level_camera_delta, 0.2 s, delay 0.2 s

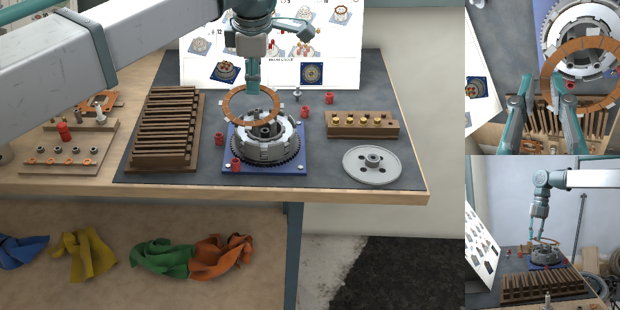R 16 455 723, 0 98 18, -12 18 -98, 19. Base. Camera 581, -3 66 75, 100 5 0

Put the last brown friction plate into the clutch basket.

R524526500480496500481 B500500500
